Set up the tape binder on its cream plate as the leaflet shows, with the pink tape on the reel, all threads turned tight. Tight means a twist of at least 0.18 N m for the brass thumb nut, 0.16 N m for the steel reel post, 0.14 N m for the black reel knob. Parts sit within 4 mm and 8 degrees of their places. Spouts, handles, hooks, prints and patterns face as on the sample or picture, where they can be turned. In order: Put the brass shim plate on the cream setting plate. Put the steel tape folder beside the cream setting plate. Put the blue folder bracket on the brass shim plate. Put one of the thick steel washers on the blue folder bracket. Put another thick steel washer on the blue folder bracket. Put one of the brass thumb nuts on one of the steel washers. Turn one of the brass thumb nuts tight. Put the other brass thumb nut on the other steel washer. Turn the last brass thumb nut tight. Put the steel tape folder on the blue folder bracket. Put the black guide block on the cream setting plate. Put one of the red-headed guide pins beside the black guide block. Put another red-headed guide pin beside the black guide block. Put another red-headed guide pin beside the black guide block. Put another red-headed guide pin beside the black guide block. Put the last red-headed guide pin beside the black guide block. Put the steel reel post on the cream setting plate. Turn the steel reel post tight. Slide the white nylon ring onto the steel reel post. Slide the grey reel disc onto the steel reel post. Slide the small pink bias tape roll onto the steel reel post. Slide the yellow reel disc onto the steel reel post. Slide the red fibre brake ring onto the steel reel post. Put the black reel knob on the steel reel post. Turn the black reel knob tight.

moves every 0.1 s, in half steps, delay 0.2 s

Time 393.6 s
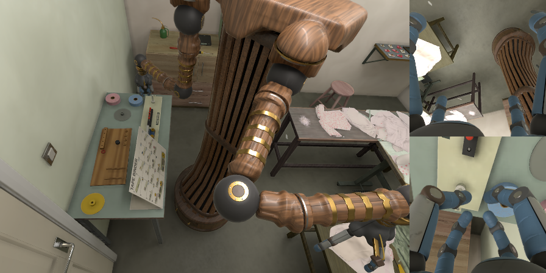C552 R412798574500600500412500548035t500472679i527500679m500527679r473500678e488722504 L631684296500600500409500459195t500610679i610500679m500390679r390500679e528625301

R410516443499490502500e471484555
R411516441499490502500e462482555
R412520444498488504500e453480551
R421524448498488504500e449480542
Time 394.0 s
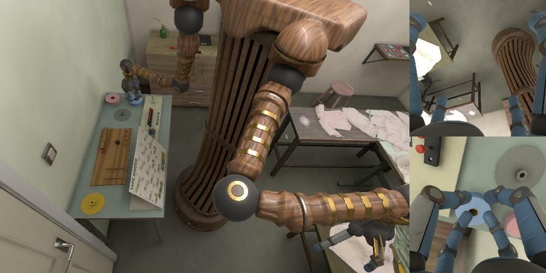C552 R391801560501600501409501540036t500472679i528500679m500527679r473500678e484719515 L631684296500600500409500459195t500610679i610500679m500390679r390500679e528625301

R434526457499488502500e449480531
R456528472499488502500
R475528483498490504500
R490516493
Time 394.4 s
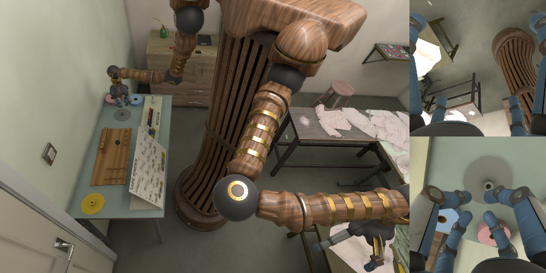C552 R374806549501600501405501532036t500472679i528500679m500527679r473500678e472714525 L631684296500600500409500459195t500610679i610500679m500390679r390500679e528625301

hold
hold
R502500501
R502504501
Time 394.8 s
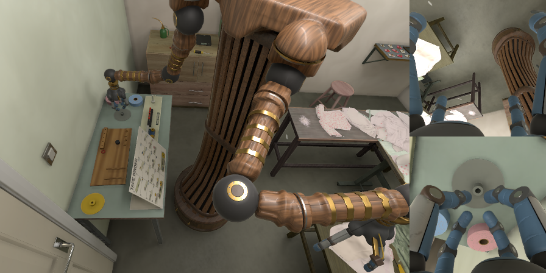C552 R370810547500600500404500528036t500472679i528500679m500527679r473500678e469713527 L631684296500600500409500459195t500610679i610500679m500390679r390500679e529625301

R500518500
R499536502
R501552503
R501560503
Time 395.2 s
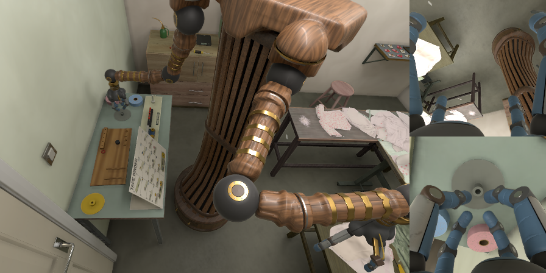C552 R370812547500600500404500528036t500472679i528500679m500527679r473500678e469713527 L631684296500600500409500459195t500610679i610500679m500390679r390500679e528625301

R502552501
R502538501
R503526499
R504514502
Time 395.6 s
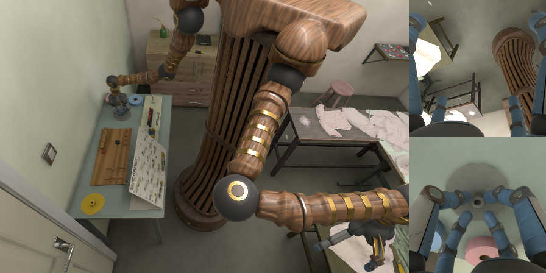C552 R370824547500600500404500528036t500472679i528500679m500527679r473500678e463711528 L631684296500600500409500459195t500610679i610500679m500390679r390500679e529625301

R502504501
R502500501
hold
Rt500505500i495500500m500495500r504500500
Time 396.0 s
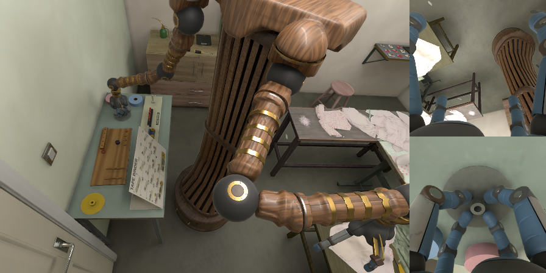C552 R370828547500600500404500528036t500472679i528500679m500527679r473500678e461710528 L631684296500600500409500459195t500610679i610500679m500390679r390500679e529625301

R502498501
Rt500505500i495500500r504500500
Rt500505500i495500500m500495500r505500500
Rt500505500i495500500m500495500
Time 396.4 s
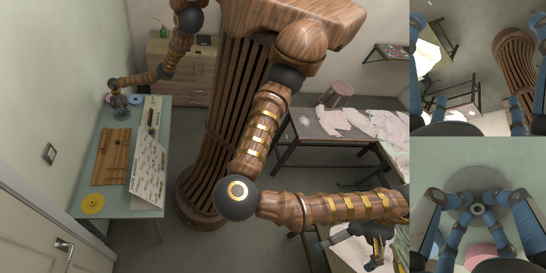C552 R370828547500600500404500528028t500477679i524500679m500524679r476500679e461710528 L631684296500600500409500459195t500610679i610500679m500390679r390500679e529625301

Rt500505500i495500500m500495500r505500500
Rt500501500i497500500m500499500r505500500
Rt500500499i500500499r505500500
Rt500505497i493500496m500493496r505500497
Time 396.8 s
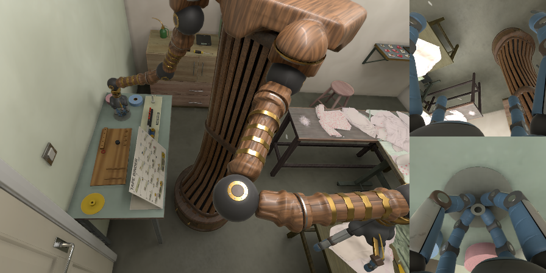C552 R370828547500600500404500528020t500481680i520500680m500520680r480500679e461710528 L631684296500600500409500459195t500610679i610500679m500390679r390500679e529625301

Rt500511495i485500492m500485492r511500493
Rt500512494i483500491m500483491r513500491
hold
Rt500510495r513500493
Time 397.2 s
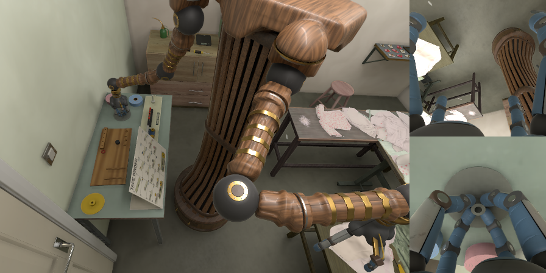C552 R370828547500600500404500528018t500482679i519500679m500520679r481500678e461710528 L631684296500600500409500459195t500610679i610500679m500390679r390500679e529625301

hold
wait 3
R502496501
hold
R503498499
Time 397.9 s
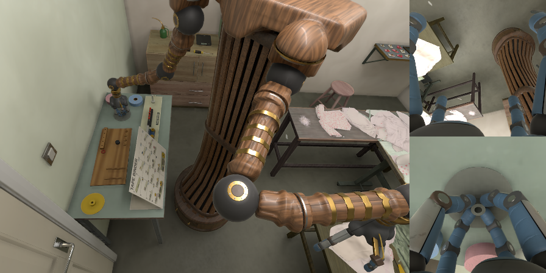C552 R370828547500600500404500528018t500482679i519500679m500519679r482500678e461710528 L631684296500600500409500459195t500610679i610500679m500390679r390500679e529625301

hold
hold
R502480501500496500500e507506495
R504460502500490500500e521508494
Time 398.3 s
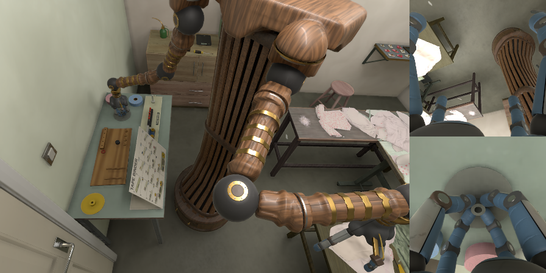C552 R370828547500600500404500528018t500482679i519500679m500519679r482500678e461710528 L631684296500600500409500459195t500610679i610500679m500390679r390500679e529625301

R512444508500480500500t500511494i484500491r514499492e534510499
R525434517500470500500t500512493i482500490m500481490r516499491e544514497
R544432528498468499500t500514493i480500489m500480489r518499490e554522475
R563436539498466499500t500514492i479500488m500479488r519500489e559524466
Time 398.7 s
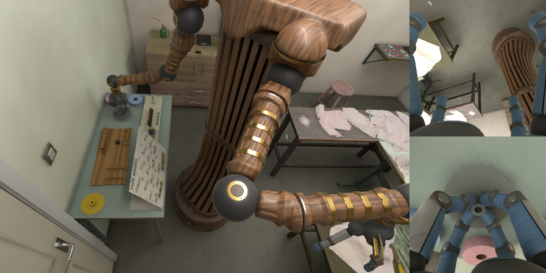C552 R371821547500600500402500520018t500482679i519500679m500519679r482500678e466712528 L631684296500600500409500459195t500610679i610500679m500390679r390500679e529624301

R573448547501466498500e557520470
R578460551501468498500e550516471
R579472552499468497500e542514469
R581478553499468497500
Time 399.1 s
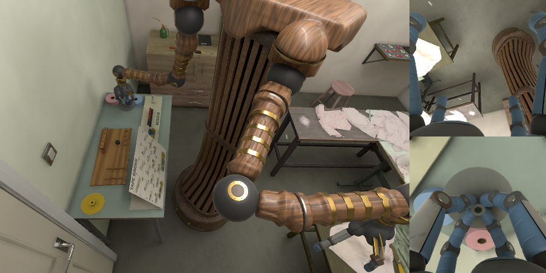C552 R383807555499600500400499494017t500482679i519500679m500519679r482500678e480717521 L631684296500600500409500459195t500610679i610500679m500390679r390500679e528625301

R582480555499466497500
R586482557501466498500
R587486558501466498500e517508464
R586488557499466497500e511504472
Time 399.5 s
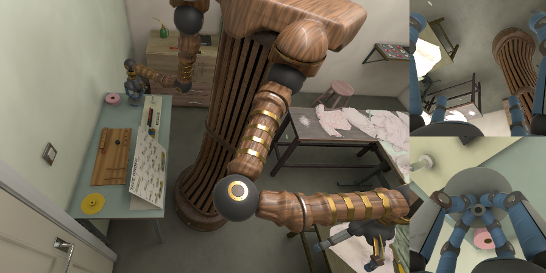C552 R398801565499600499404499473017t500482679i519500679m500519679r482500678e489720513 L631684296500600500409500459195t500610679i610500679m500390679r390500679e528625301

R578494551500466496500e514502489
R566502543502466496500e517500497
R545512531501466498500e514500503
R526518519501468498500
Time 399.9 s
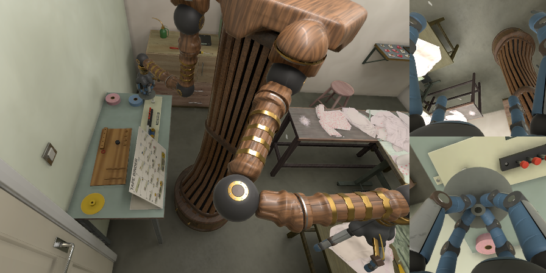C552 R418798579500600499416500446017t500482679i519500679m500519679r482500678e492721507 L631684296500600500409500459195t500610679i610500679m500390679r390500679e528625301

R512514508501478498500
R505506503
hold
hold
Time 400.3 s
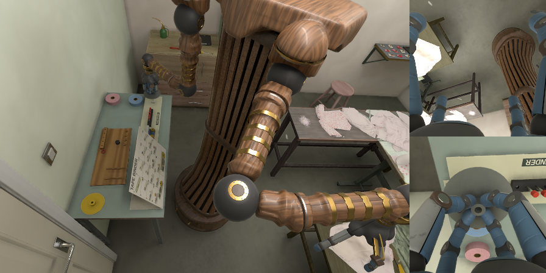C552 R425801583501600500430501429017t500482679i519500679m500519679r482500678e495721507 L631684296500600500409500459195t500610679i610500679m500390679r390500679e528625301

hold
R499502502
R499506502497500501500
R499510502
R499510502
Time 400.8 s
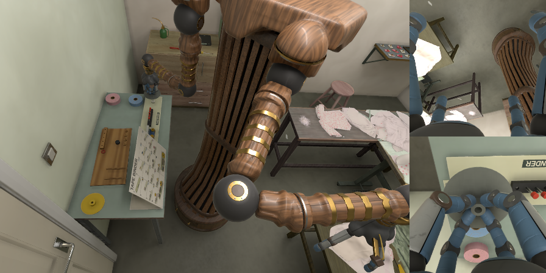C552 R425801583501600500430501428017t500482679i519500679m500519679r482500678e495721508 L631684296500600500409500459195t500610679i610500679m500390679r390500679e528625301

R501510503
R501510503
R502510501
R502510501m501478488r518499489
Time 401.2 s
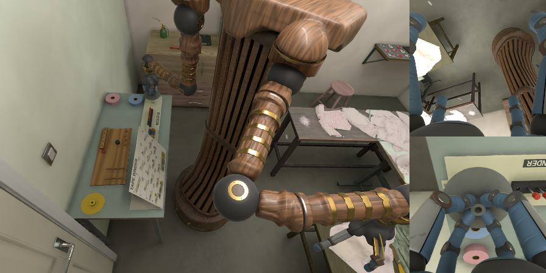C552 R425804583501600499430500428017t500482679i519500679m500519679r482500678e495721509 L631684296500600500409500459195t500610679i610500679m500390679r390500679e528625301

R501510503
R501510503
R501510503
R500510500
